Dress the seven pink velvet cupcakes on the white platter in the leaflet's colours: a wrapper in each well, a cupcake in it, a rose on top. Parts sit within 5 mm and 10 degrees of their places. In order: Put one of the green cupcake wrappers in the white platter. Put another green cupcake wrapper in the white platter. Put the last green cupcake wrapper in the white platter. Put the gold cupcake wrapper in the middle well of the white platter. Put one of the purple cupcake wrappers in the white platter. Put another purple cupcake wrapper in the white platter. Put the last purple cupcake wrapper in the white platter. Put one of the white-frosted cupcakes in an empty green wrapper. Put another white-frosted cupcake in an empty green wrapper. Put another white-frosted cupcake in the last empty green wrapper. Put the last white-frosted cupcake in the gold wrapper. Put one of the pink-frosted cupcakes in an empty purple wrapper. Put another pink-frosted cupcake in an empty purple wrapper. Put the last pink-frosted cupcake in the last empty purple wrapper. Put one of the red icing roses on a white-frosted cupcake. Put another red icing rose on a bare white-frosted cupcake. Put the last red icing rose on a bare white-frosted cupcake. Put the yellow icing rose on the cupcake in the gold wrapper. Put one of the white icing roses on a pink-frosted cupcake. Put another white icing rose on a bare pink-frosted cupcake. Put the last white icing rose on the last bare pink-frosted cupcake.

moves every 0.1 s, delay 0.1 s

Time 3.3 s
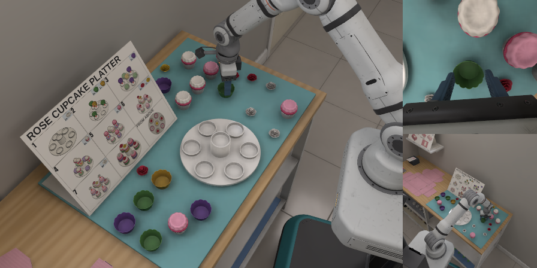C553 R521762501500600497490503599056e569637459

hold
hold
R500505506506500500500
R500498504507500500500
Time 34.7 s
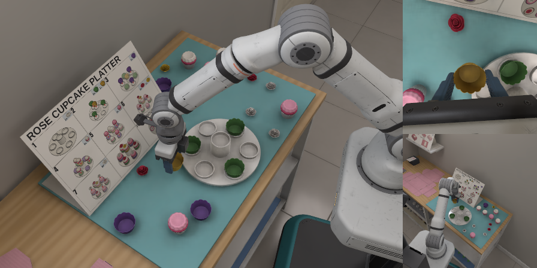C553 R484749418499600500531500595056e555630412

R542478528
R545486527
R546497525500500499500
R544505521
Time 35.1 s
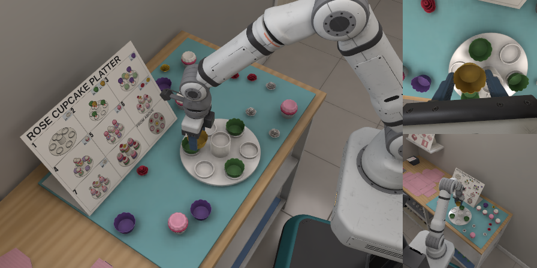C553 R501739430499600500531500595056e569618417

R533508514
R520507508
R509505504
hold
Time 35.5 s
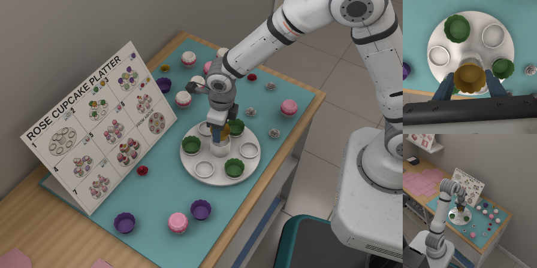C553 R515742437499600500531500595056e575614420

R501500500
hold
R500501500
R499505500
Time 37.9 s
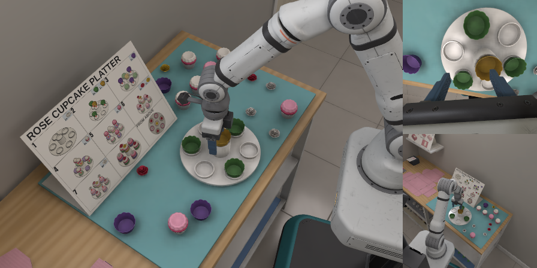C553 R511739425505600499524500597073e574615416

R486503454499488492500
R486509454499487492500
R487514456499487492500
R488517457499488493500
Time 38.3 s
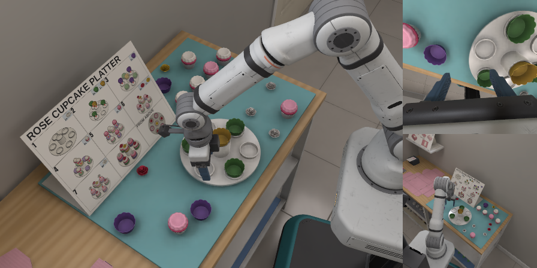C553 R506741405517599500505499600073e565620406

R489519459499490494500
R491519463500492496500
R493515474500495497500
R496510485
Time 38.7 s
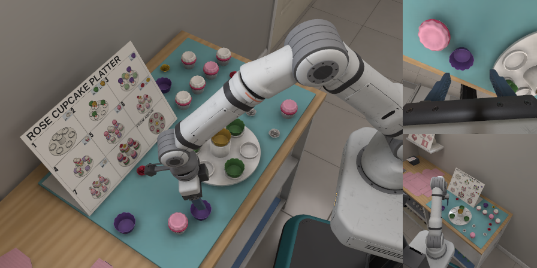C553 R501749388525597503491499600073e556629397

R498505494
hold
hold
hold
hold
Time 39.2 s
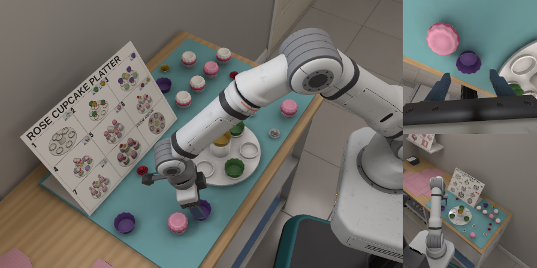C553 R501751385526597503490500600073e553632394

R502507500
R504516499500499500500
R504521499
R502522499
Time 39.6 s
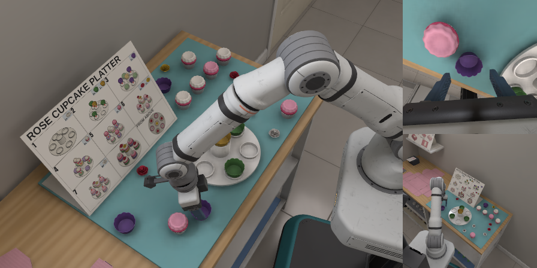C553 R502756385526597503490500599073e552634394

R501519500
R501515500
R501510500
R501505500
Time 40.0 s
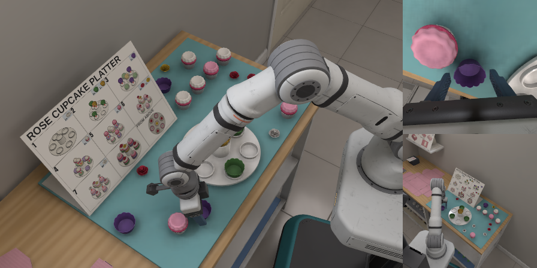C553 R502764385526597503490500599073e549638393

hold
R500500500
R500500500500500500481
hold
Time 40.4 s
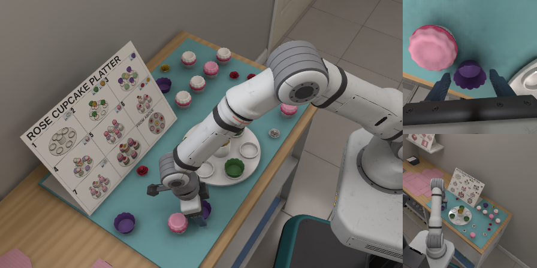C553 R502764385526597503490500599073e548639393

hold
hold
hold
hold
R500493500500500500497
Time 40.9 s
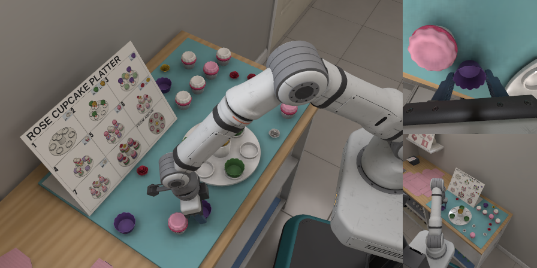C553 R502764385526597503490500599056e548639393

R501485502
R507479510
R514476519
R523475529
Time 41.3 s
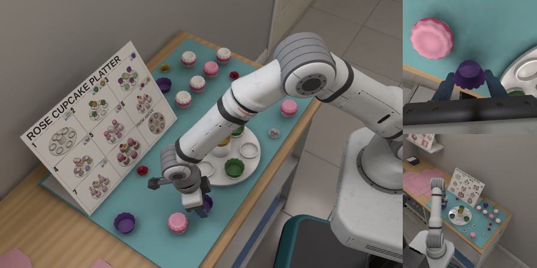C553 R504758388526597503490500599056e551635394

R529475535
R533477537
R534480537
R535484538
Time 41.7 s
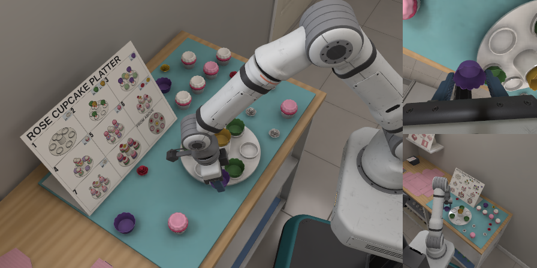C553 R516748403525597503490500599056e562623402

R536489540
R534498542
R531506543
R526514542
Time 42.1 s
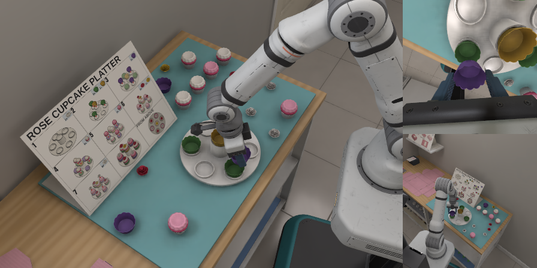C553 R531745421525597502490500599056e572615411

R521519539
R513519528500500500500
R506515516
R503508506
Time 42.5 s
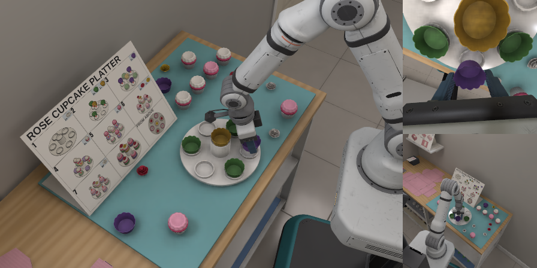C553 R539752435525597502490501600056e572617420

R501502502
hold
hold
R499505500
R498511500
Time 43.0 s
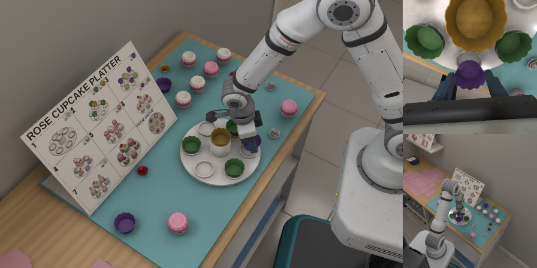C553 R539753436525597503490500599056e571618422

R498514500
R498513500
R499510500
R500507500
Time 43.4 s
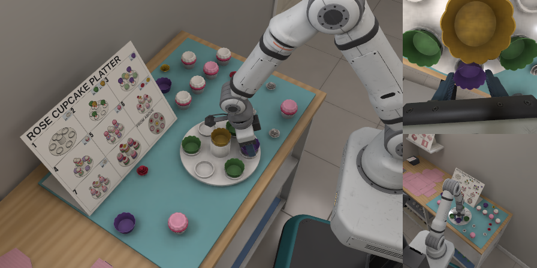C553 R538759436526597503490500599056e567621423

R500504500
R500502500500500500517
hold
hold
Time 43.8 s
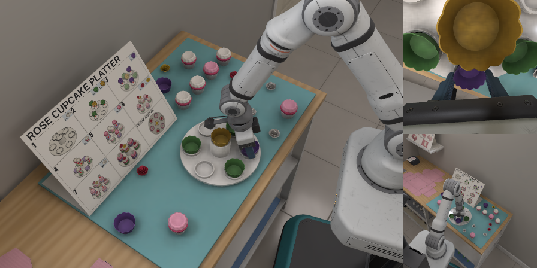C553 R538761436525597503490500599056e565622423

hold
hold
hold
hold
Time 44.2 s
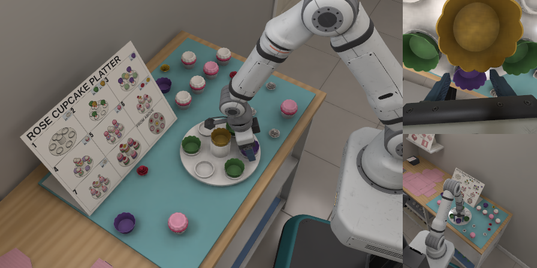C553 R538761436526597503490500599073e565622423

hold
R500492500
R500483499
R496471496
R491462490
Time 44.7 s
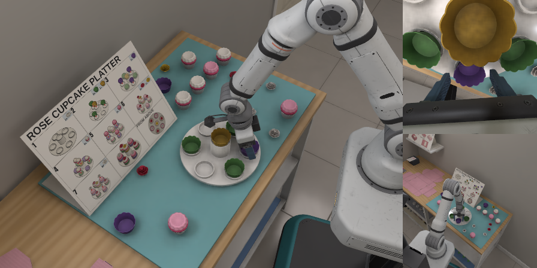C553 R538758436525597503490500599073e567620422

R482461482500500501500
R474467474500500502500
R465475470500500503500
R460483468499500503500
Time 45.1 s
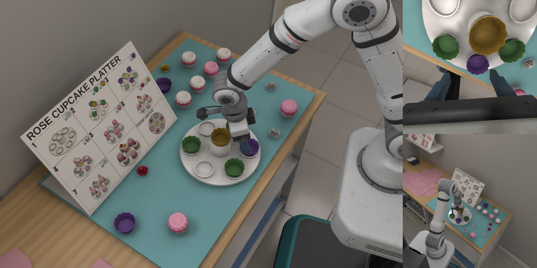C553 R531742429524597503490500599073e575614416

R458491468499500504500
R456497470499500504500
R455503471499500505500
R454507472499500505500
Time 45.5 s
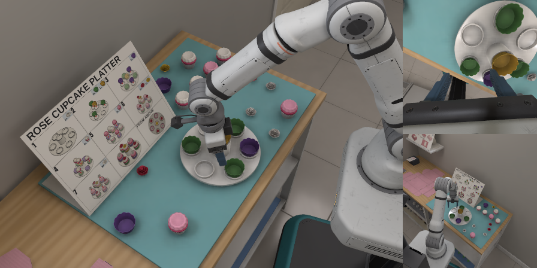C553 R513737415519598502490500599073e570617409

R454509472500500505500
R453511473500501506500
R453513474499500506500
R454513474499500505500
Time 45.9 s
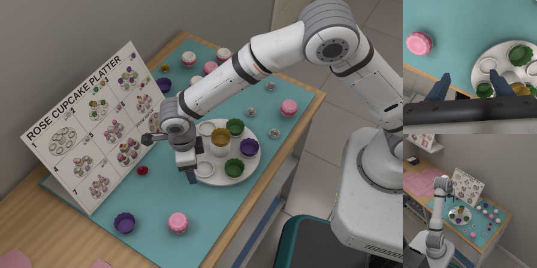C553 R493740403512599502490499600073e560625404

R454513474499500505500
R454513473499500505500
R455513473500500505500
R455512472500500504500
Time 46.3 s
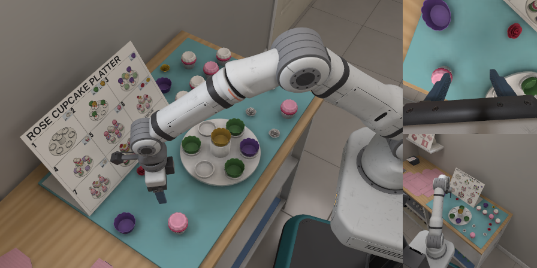C553 R473746391505600500490500599073e548638398

R457511473500500503500
R461511475499500503500
R471509481
R482506488
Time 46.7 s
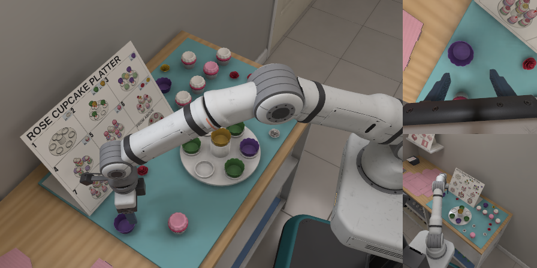C553 R455750379501600500490500599073e539654392

R492503495
R498501499
R500500500
hold
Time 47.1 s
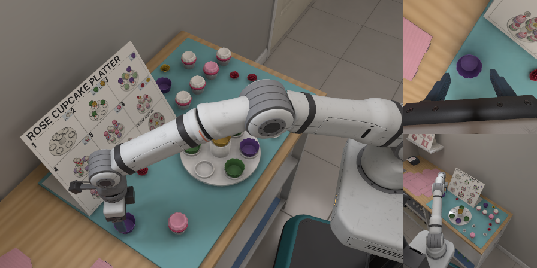C553 R450752375500600500490500599073e536661390

R500501500
R500507500
R499515500
R499520499
R499521499
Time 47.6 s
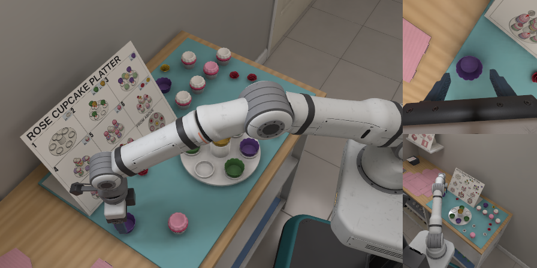C553 R450755375500600500490500599073e535663390

R500519500
R500514500
R501509500
R500505500
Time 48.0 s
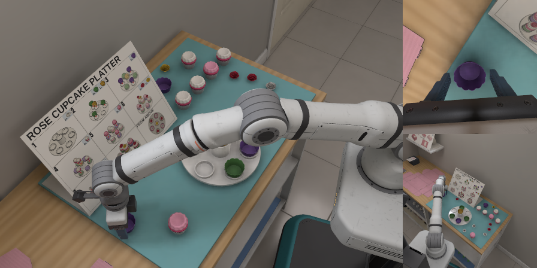C553 R450763375500600500490500599073e534667389

hold
R500500500
R500499500500500500481
hold
hold
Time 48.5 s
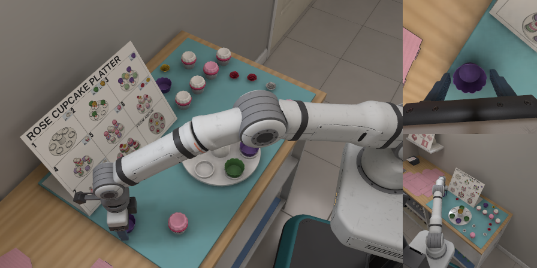C553 R450765375500600500490500599073e533668389

hold
R501500500
hold
R500500500500500500495
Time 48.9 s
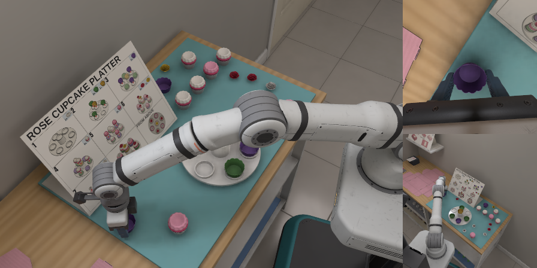C553 R450765375500600500490500599057e533668389

R500500500
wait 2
R500494500
R501488501
R507483506
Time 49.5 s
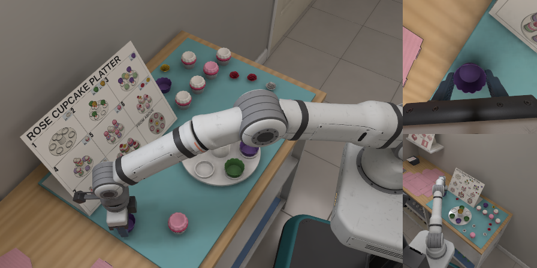C553 R450763375500600500490500599056e533668389

R515483513
R524481522
R532480528
R536480530
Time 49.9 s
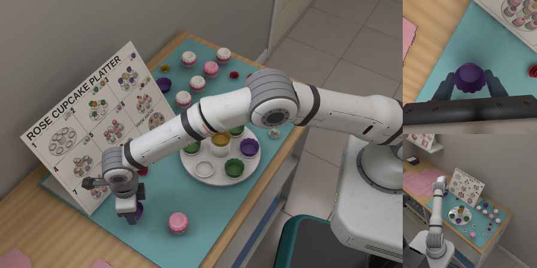C553 R457756382500600500490500599056e538656393

R537482531
R537484530
R539485530
R541490529
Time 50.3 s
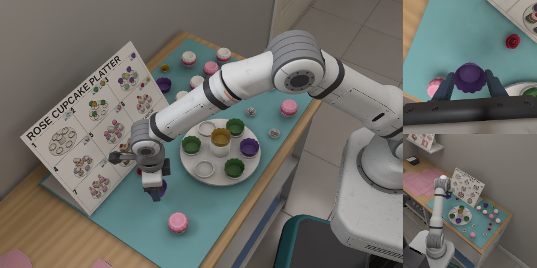C553 R473748396500600499490500599056e548638400

R542496529
R541503529
R540508529
R537512527
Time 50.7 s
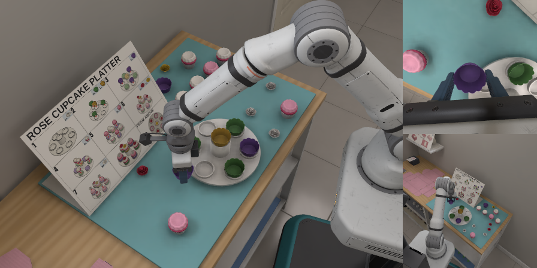C553 R491748408500600500490500600056e558627406

R533513525
R524512518
R514509511
R506505505
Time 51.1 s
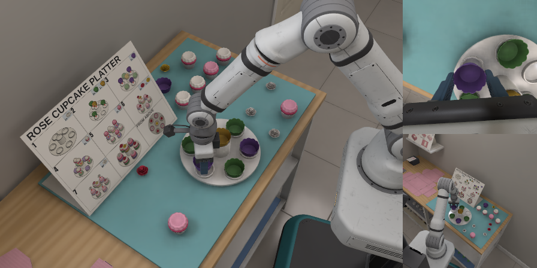C553 R503753418500600500490500600056e562623412

R502502501
hold
hold
R499505500
R498510500
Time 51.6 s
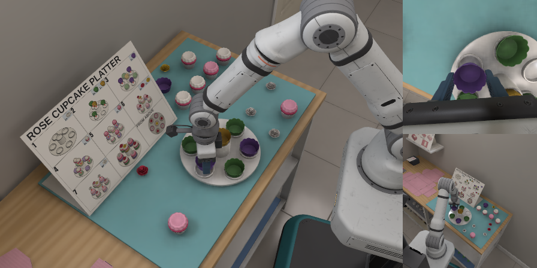C553 R504754419500600500490500600056e562623412

R498513499
R499513499
R500510500
R500506500
